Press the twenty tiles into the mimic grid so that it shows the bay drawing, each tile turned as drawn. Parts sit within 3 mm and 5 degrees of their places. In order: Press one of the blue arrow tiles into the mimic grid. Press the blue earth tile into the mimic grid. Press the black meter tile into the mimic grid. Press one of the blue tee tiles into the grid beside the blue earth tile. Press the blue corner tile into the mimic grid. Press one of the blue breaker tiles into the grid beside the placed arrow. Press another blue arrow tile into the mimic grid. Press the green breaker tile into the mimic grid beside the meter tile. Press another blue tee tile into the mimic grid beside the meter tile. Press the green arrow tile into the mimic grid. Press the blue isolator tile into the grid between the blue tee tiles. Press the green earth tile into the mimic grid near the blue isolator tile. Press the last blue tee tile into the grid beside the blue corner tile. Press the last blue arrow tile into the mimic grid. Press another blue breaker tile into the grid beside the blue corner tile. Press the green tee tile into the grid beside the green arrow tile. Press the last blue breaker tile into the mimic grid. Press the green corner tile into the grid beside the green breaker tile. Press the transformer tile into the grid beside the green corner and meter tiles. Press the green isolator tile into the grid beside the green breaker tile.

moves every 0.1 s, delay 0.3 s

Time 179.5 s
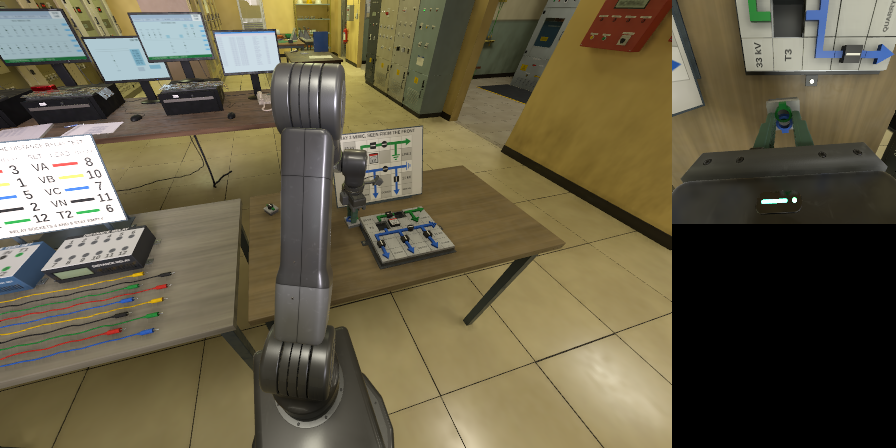C544 R515647410499600500534500406023e491528343 E484543

R531499505500459500500
R530499505500459500500
R529501505500459499500
R529503505500460499500
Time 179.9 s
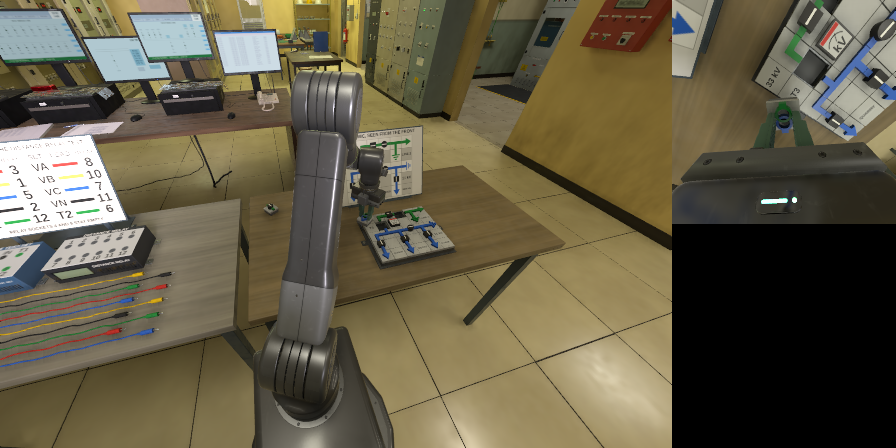C544 R528647413499600500581501442023e498530346 E484543

R525506504500466500500
R519508503500473500500
R512508502500482499500
R505507500500491499500
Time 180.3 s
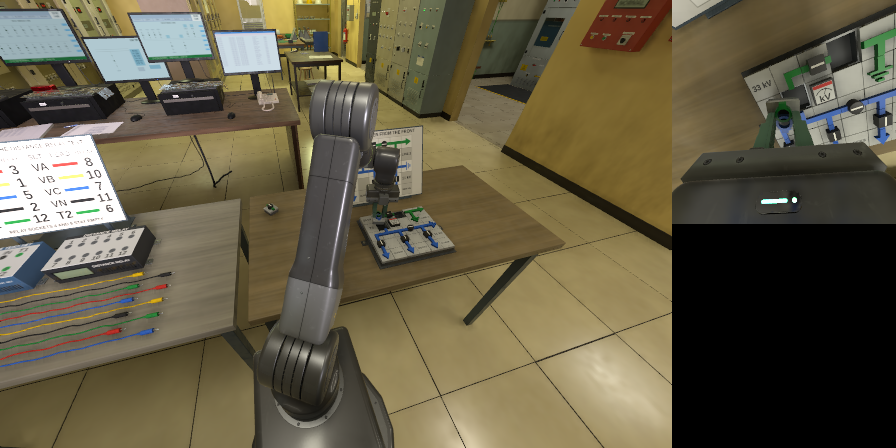C544 R542648416500600500600500504023e504534350 E484543

R502504499
hold
hold
R499499499
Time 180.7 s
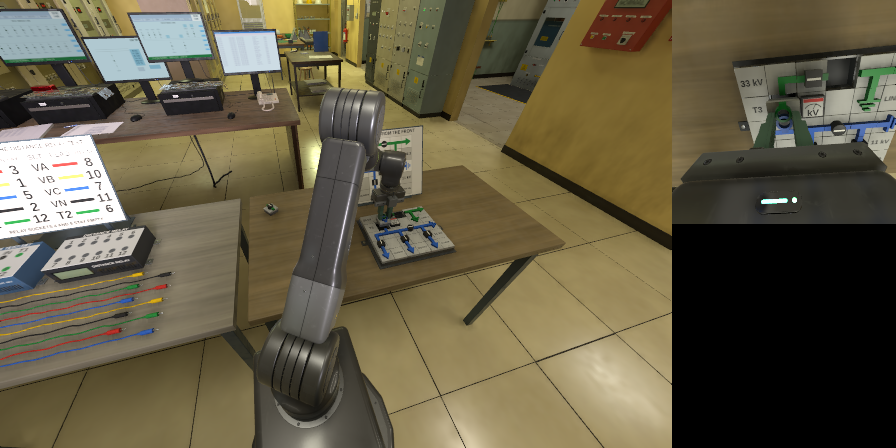C544 R546652417500600500597500526023e508538353 E484543

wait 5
R499502498501500500500
R498507498
R499511498
R499514499
R499514499
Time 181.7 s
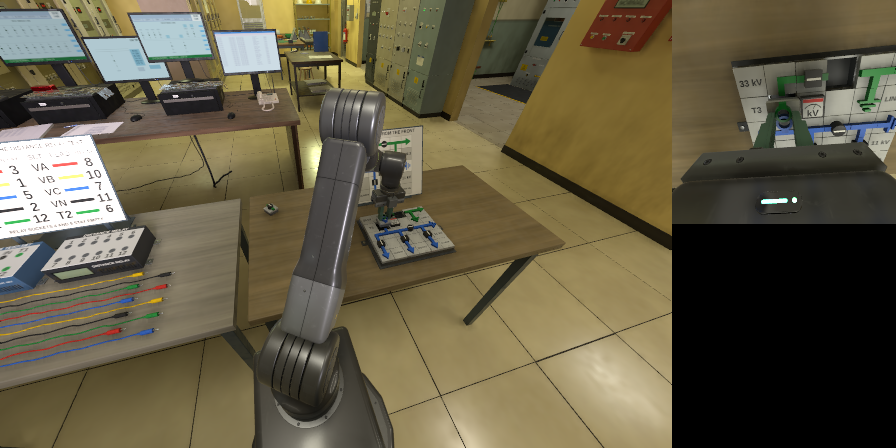C544 R547652417500600500597500526023e508538353 E484543

R499513499
R499510499
R499508499500500501510
R499503499500500501508
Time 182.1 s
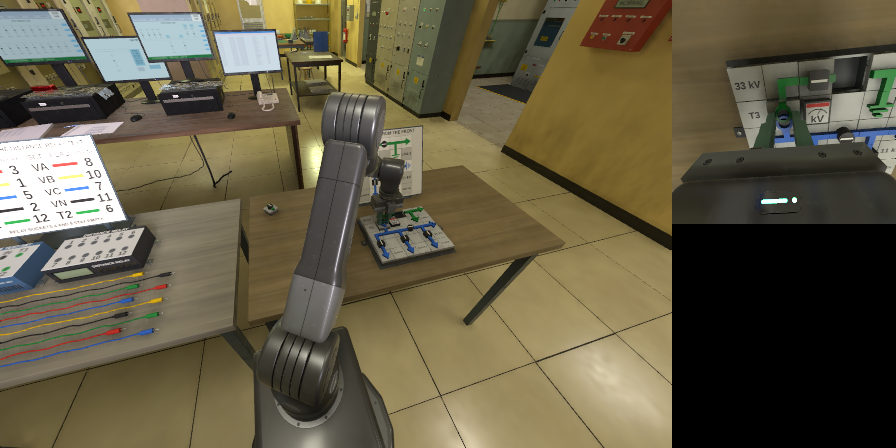C544 R546657416500600500597500526023e509540355 E484543

hold
hold
hold
hold
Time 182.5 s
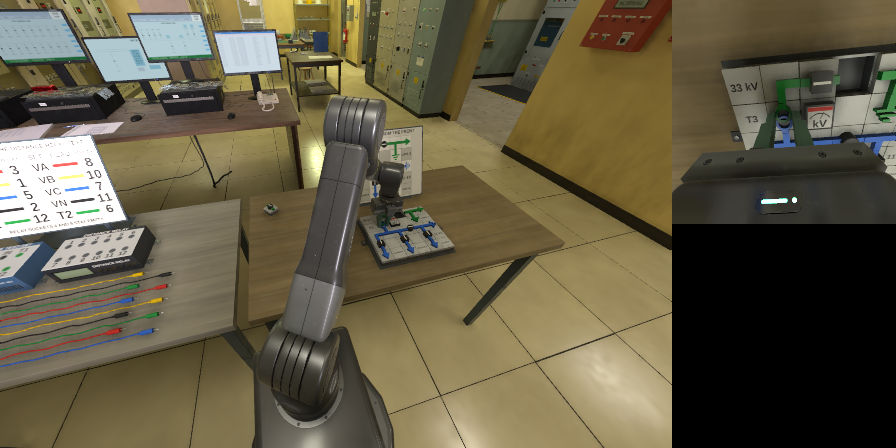C544 R546661417499600500597501526023e509542357 E484543

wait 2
R499494499
R499485499
R496476500
R489473501501498500506
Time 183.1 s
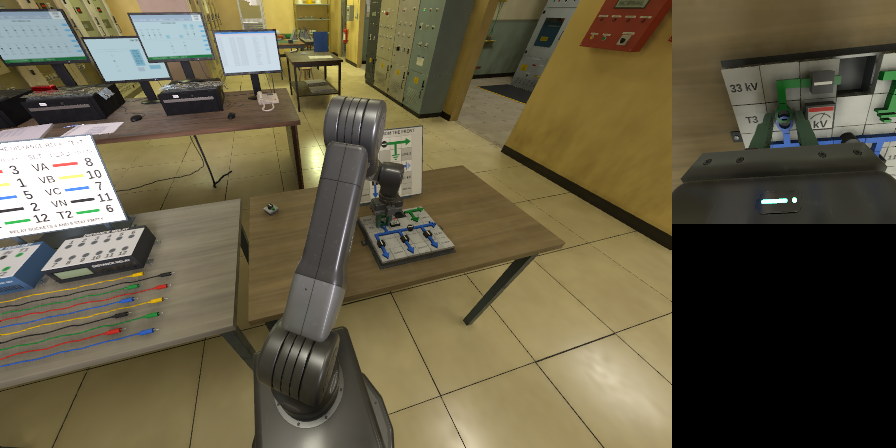C544 R546661417499600500597501526031e509542357 E484543

R475478506501496500500
R460486509500494500500
R446493513499493500500
R437497515500491500500
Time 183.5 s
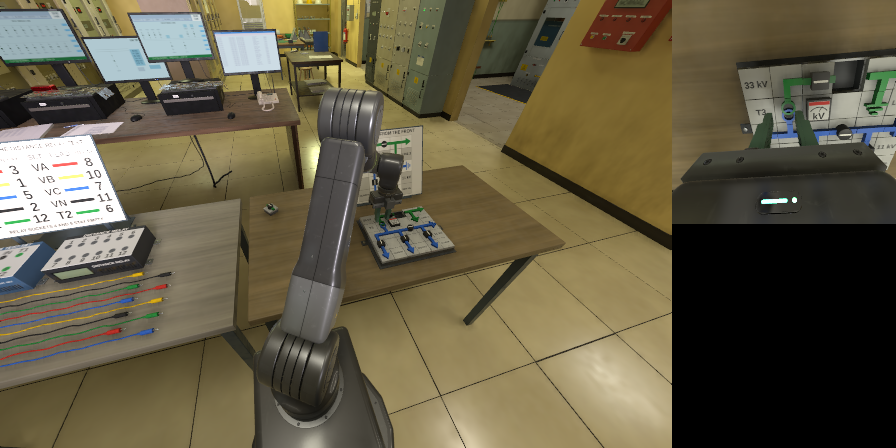C544 R543652417499600501596500527031e507538353 E484543

R433499516500490500500
R432499516500491500500
R432499517500491500500
R432499516500490500500
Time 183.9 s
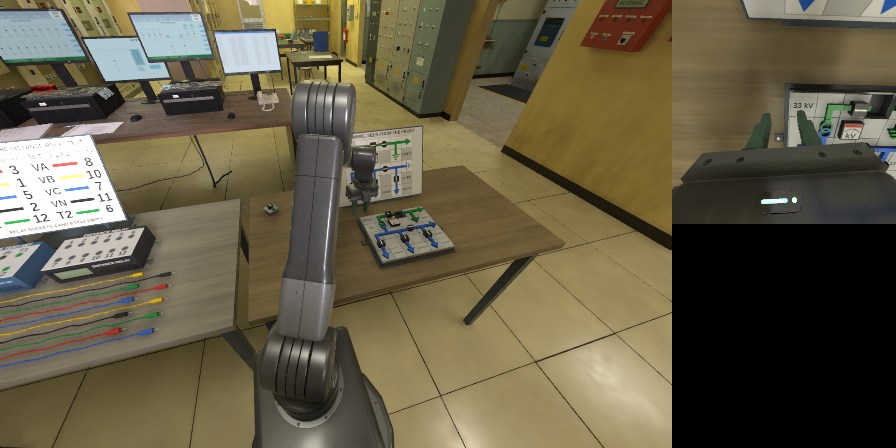C544 R523650422499600500593500537037e496535353 E484543

R432499516500490500500
R432499516501490501500
R433499517501490501500
R433499516500490500500
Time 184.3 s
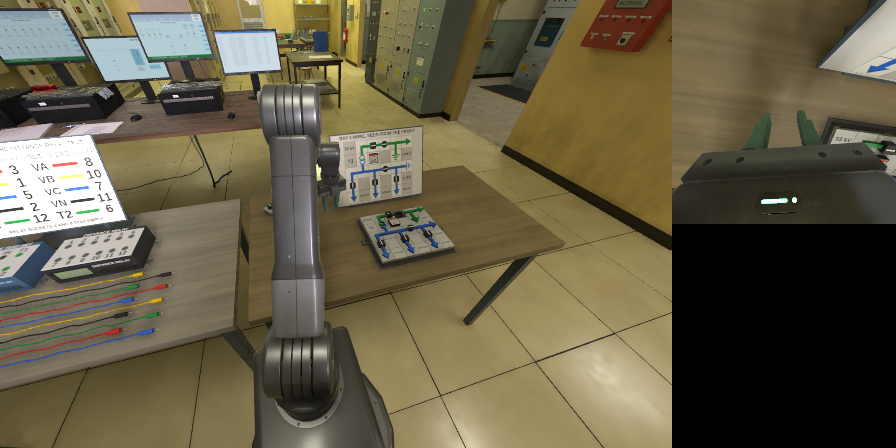C544 R491650430500600500586500551037e482537355 E484543

R432499516500491500500
R433499516500491501500
R435501516500491501500
R439505515500491500500
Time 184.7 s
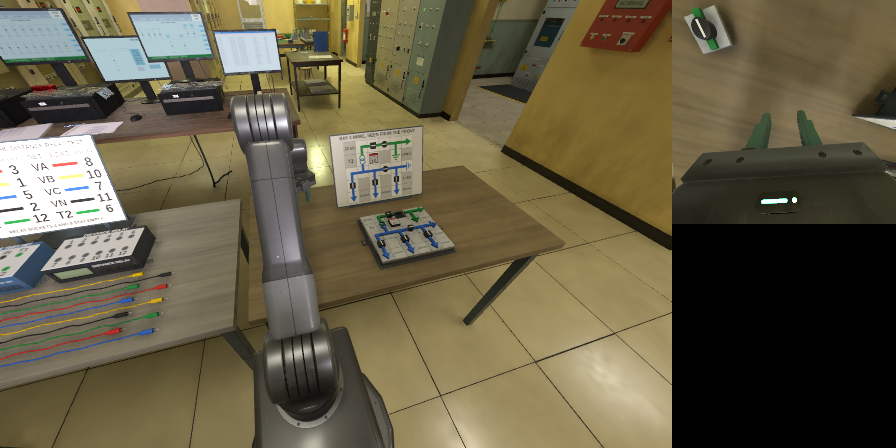C544 R462649437500600500578500563037e467541358 E484543

R450508512501493500500
R464510509501495501500
R480508505500497501500
R492506502
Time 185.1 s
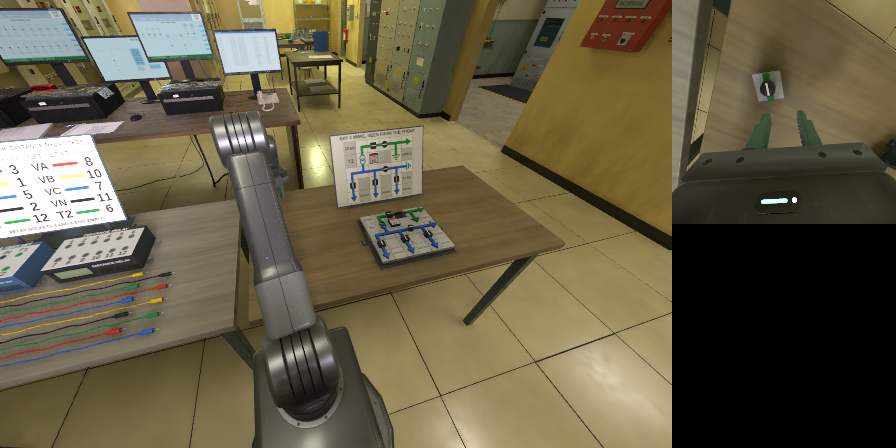C544 R435651444501600500569500573037e454550361 E484543

R499503500
hold
hold
hold
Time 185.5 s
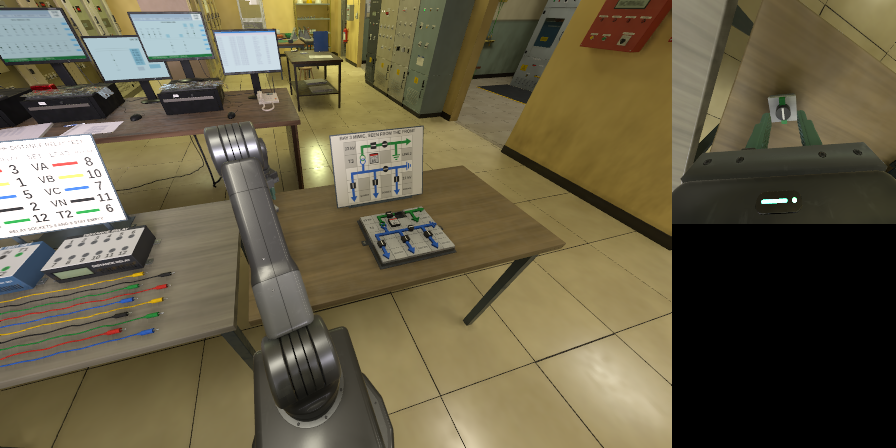C544 R428654446500600500566500575037e448556364 E484543

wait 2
R501499500
hold
R501499499
hold
R501499499
R501500499
R501505498
R501510497501499500500
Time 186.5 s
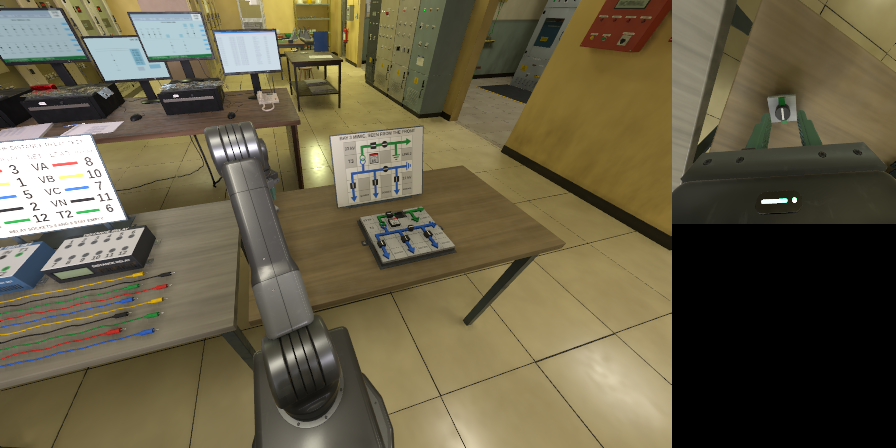C544 R428655446500600500566500575037e448556364 E484543

R500513497
R500513498
R500511499
R501507499500500500463
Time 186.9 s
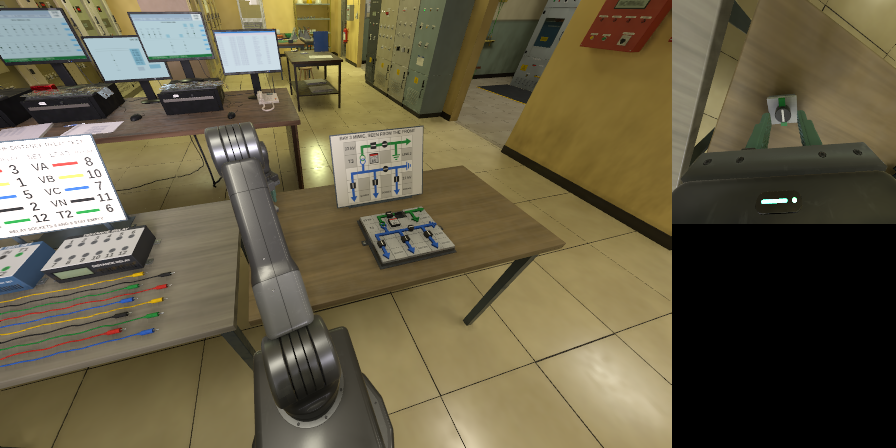C544 R428658445500600501565500576037e448556364 E484543

hold
hold
hold
hold
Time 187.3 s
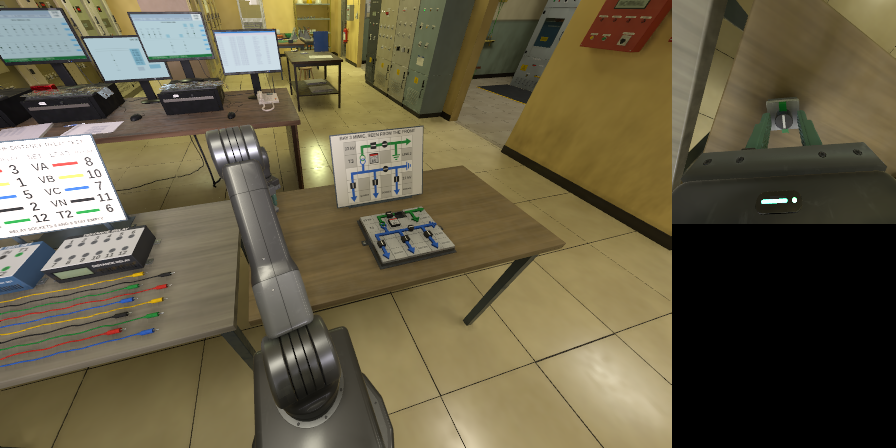C544 R428662445500600500565500576037e447558365 E484543

hold
hold
hold
R500498499
R500492499
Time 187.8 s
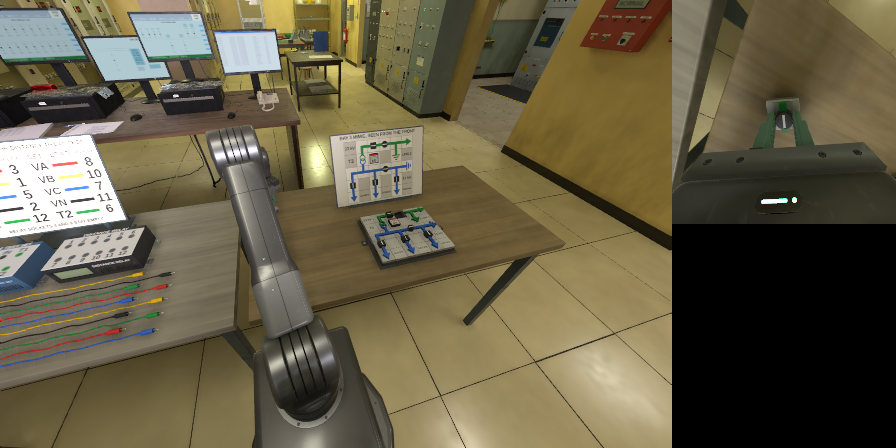C544 R428662445500600500565500576024e447558365 E484543

R501484499
R506474499500499500500
R514468498500498500500
R529471497500495500500
R545478496500491500500
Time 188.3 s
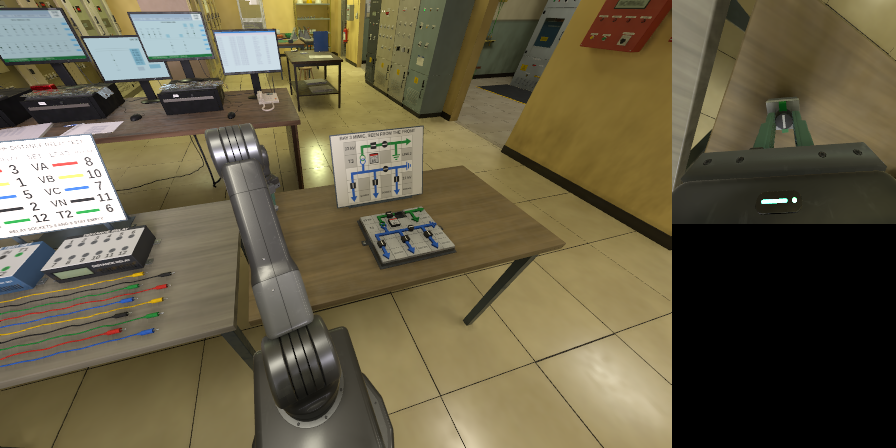C544 R428660445500600500565500576024e447557364 E484543

R558488495500488500500
R566495494500487500500
R569500493499486500500
R570500493499486499500
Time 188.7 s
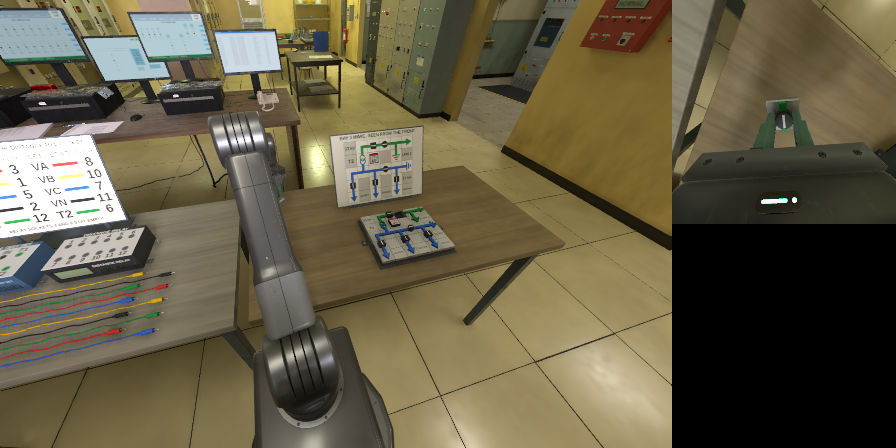C544 R440648444500600501559500580024e455549361 E484543

R570499493500486499500
R570499493500486500500
R570499493500486500500
R570500493500486499500
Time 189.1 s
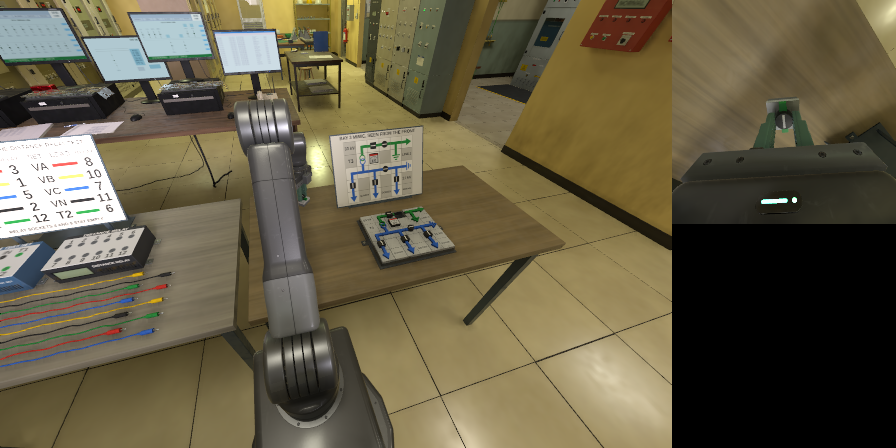C544 R468647442499600500542500591024e469543360 E484543

R569499493500486499500
R569499494500486499500
R569499494500486499500
R569500493500486500500
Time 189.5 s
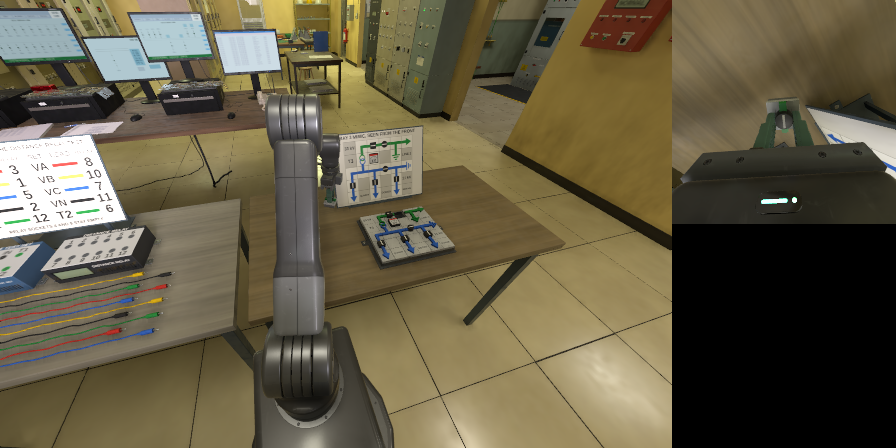C544 R498647440499600500522500598024e483542360 E484543

R569499492500486500500
R569500493500486499500
R567501493500486499500
R563505494500487500500
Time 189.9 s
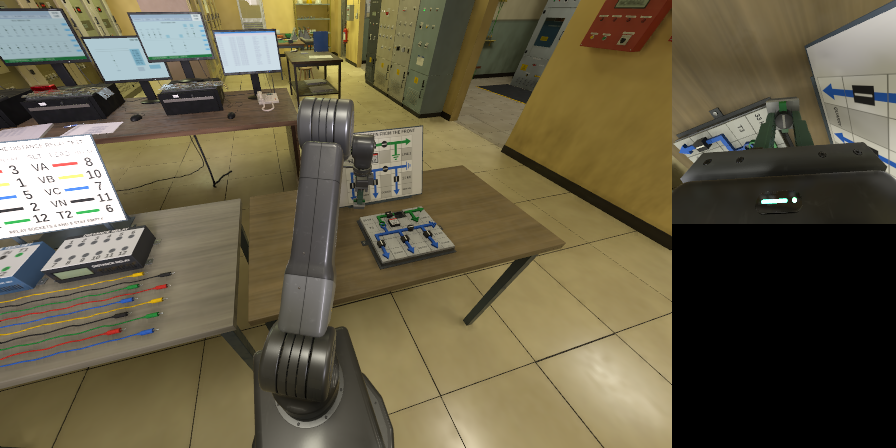C544 R524647438500600500504500600024e498544361 E484543

R551507494500490500500
R536509496500493499500
R519507497501496499500
R508505498501498499500
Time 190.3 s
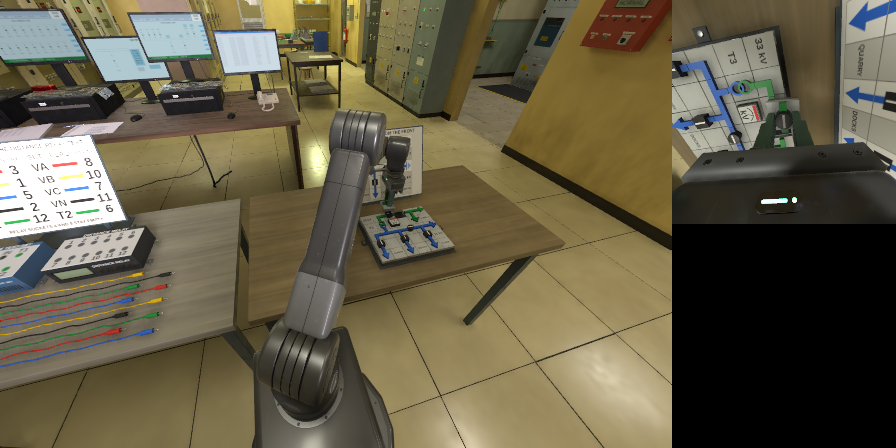C544 R556648436499600500481500598024e513550363 E484543

R502502499
R500501499500500500500
R499499499
hold
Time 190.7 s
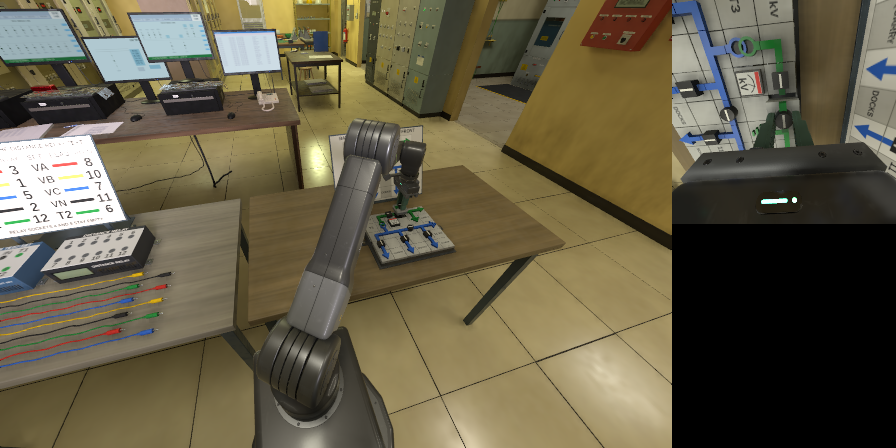C544 R566651435500600500474499597024e519554364 E484543

hold
hold
hold
R498498499
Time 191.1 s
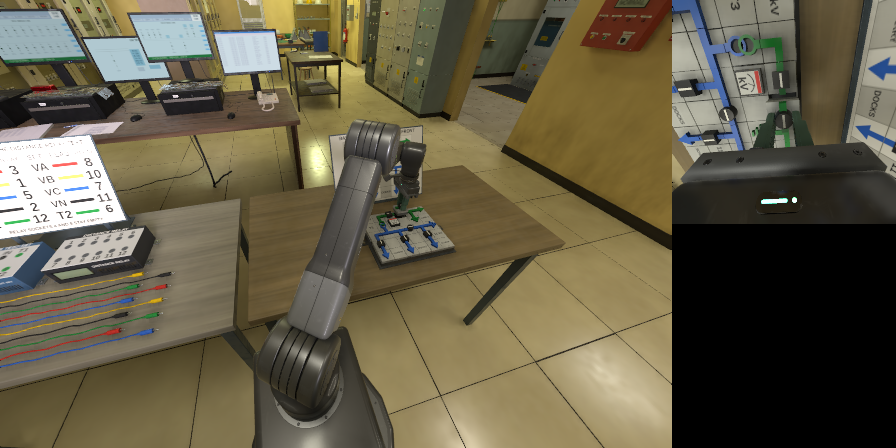C544 R567652435500600500474500597024e519555364 E484543

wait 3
R500503499
R500507499500499500500
R500511499
R500513499
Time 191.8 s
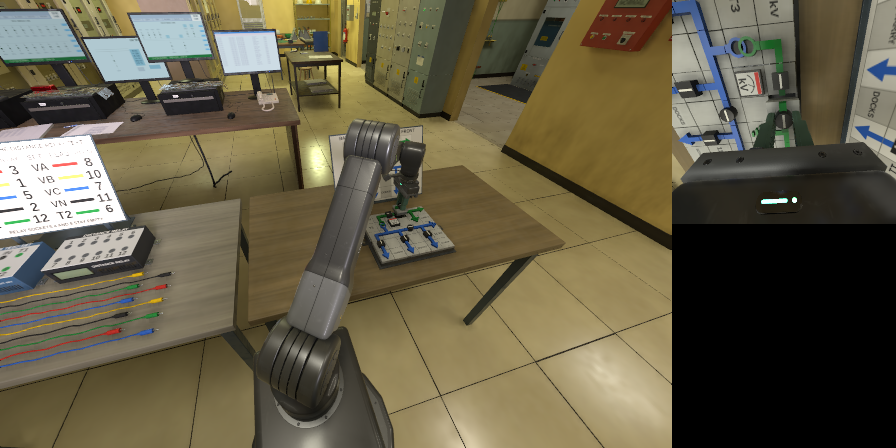C544 R566652435500600500474500597024e519554364 E484543

R499514499
R499513499
R499510499
R499507499500500500510
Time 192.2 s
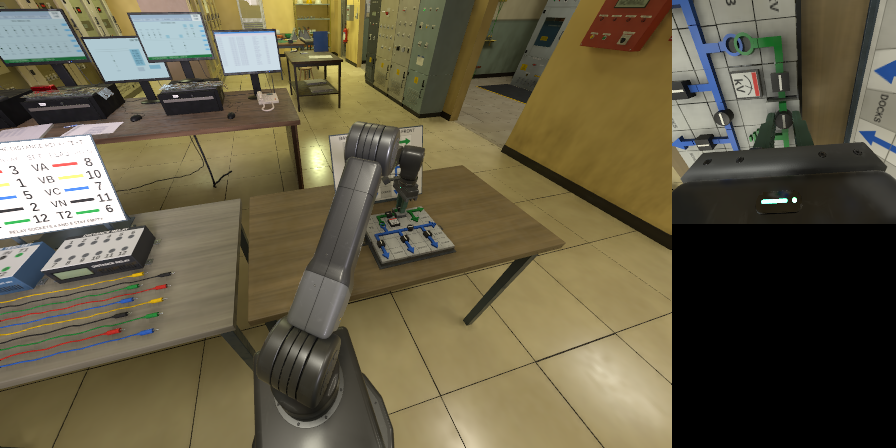C544 R567657435500600500473500596024e520557366 E484543

R499503499500500500508
hold
hold
hold
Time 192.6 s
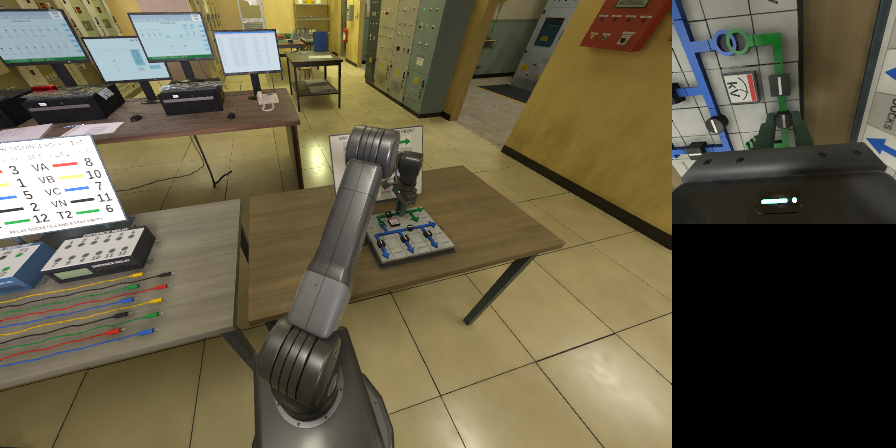C544 R567661435500600500473500596024e520558367 E484543

hold
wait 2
R500493499
R500485499
R500472499
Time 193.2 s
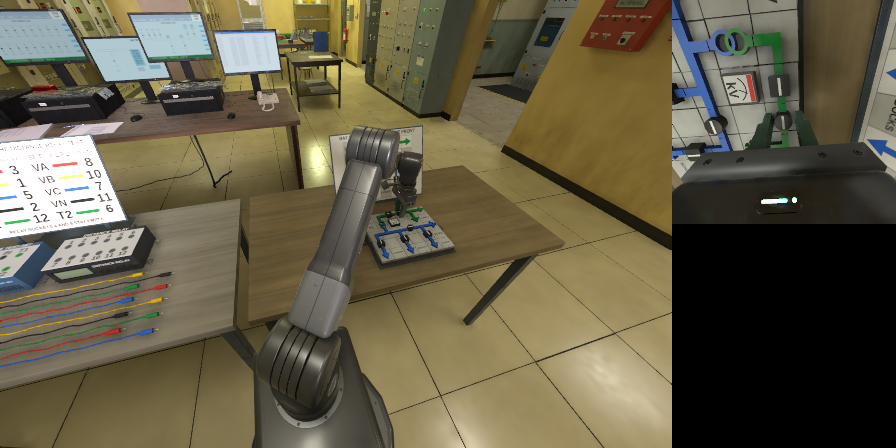C544 R567661435500600500473500596031e520559367 E484543

R499463498500500500540
R499455498500500500540
R499451499500500500540
R500454499500500500540
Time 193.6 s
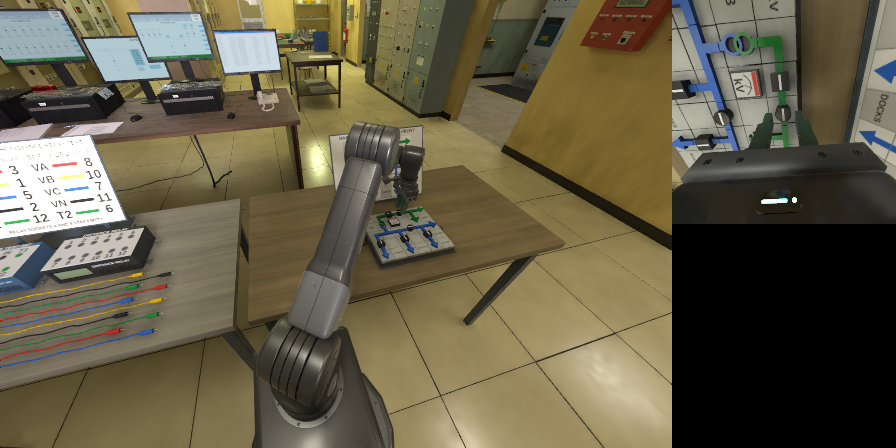C544 R567654435500600500473500596032e519556365 E484543

R500460499500500500540
R500473499500500500540
R499485499500500500539
R499494499
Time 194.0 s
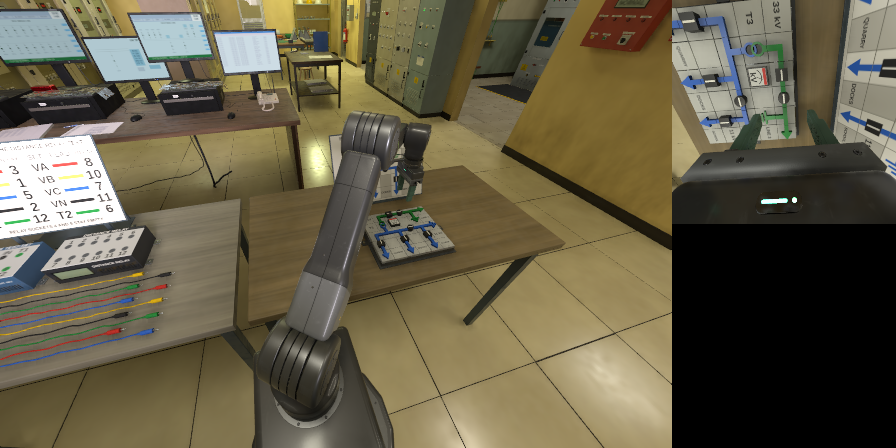C544 R567635435500600500473500596072e517549361 E484543

hold
hold
hold
hold
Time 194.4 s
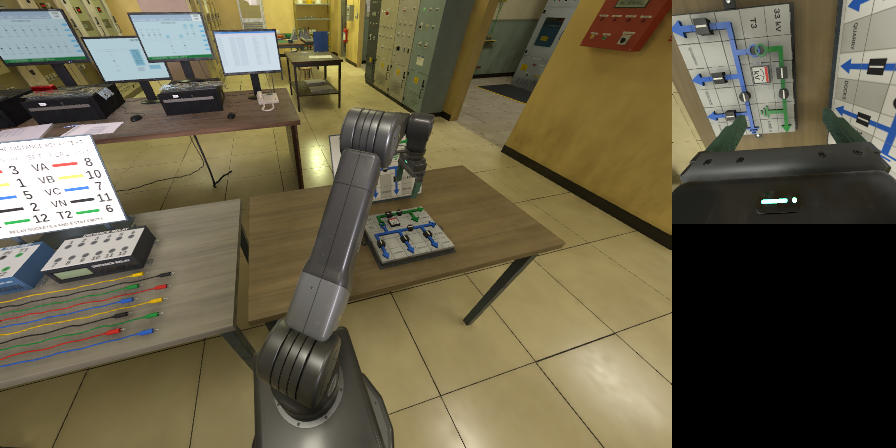C544 R567629435500600500473500596110e517548359 E484543

hold
hold
hold
hold
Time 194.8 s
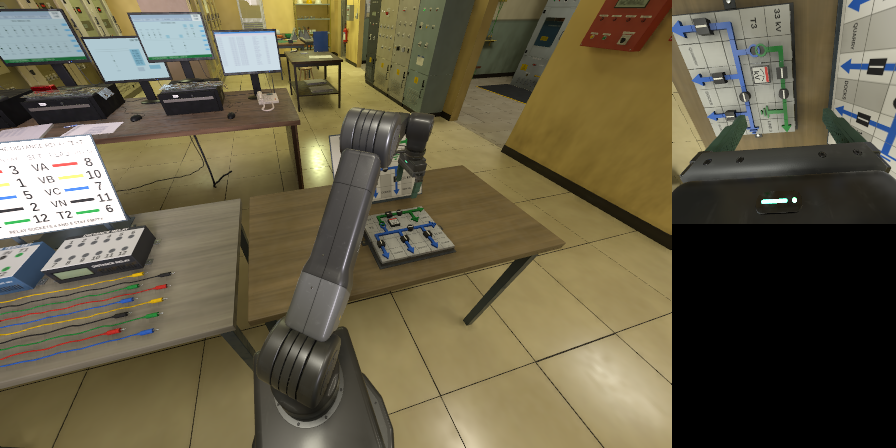C544 R567629435500600500473500596110e517548359 E484543

hold
hold
hold
hold
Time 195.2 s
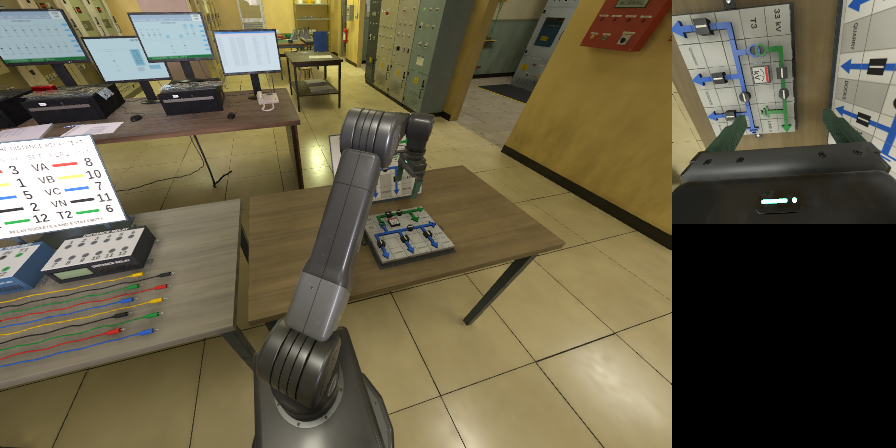C544 R567629435500600500473500596110e517548359 E484543

done
